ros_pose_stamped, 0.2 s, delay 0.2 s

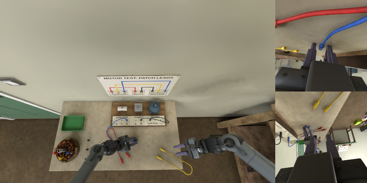R 166 -231 987, -16 70 -70, -97 -22 0, 26. L 218 22 838, 18 -68 -71, 97 25 0, 26. Base. Head 0 69. Camera 216 0 1806, 36 0 -93, 0 -100 0
right_pose: {position: {x: 0.1658, y: -0.2310, z: 0.9870}, orientation: {x: -0.721, y: 0.574, z: 0.303, w: 0.242}}
right_gripper: {position: 0.0263}
left_pose: {position: {x: 0.2179, y: 0.0219, z: 0.8384}, orientation: {x: 0.566, y: 0.730, z: -0.234, w: 0.303}}
left_gripper: {position: 0.0258}
base: {forward: 0.0000, left: 0.0000, turn_left: 0.000}
head: {pan: -0.001, tilt: 1.199}

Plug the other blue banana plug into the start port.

right_pose: {position: {x: 0.1660, y: -0.2314, z: 0.9872}, orientation: {x: -0.721, y: 0.574, z: 0.303, w: 0.242}}
left_pose: {position: {x: 0.2179, y: 0.0219, z: 0.8374}, orientation: {x: 0.566, y: 0.731, z: -0.233, w: 0.303}}
left_gripper: {position: 0.0000}
base: {forward: 0.0000, left: -0.0001, turn_left: 0.000}
head: {pan: 0.001, tilt: 1.199}
